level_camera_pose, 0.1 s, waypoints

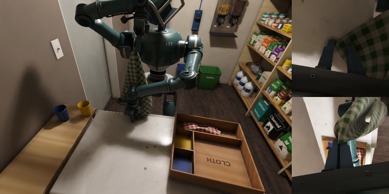R -32 249 704, -8 90 -42, 4 43 90, 2. L -63 672 647, 1 100 3, 46 -3 89, 23. Base. Camera 1535, 1 61 79, 100 -2 0
R492562426492590458504543590002 L484668412501600503546497589023 B500500500

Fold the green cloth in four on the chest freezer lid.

R492562426492590457504543590000 L484669412501600503546497589000 B501500500
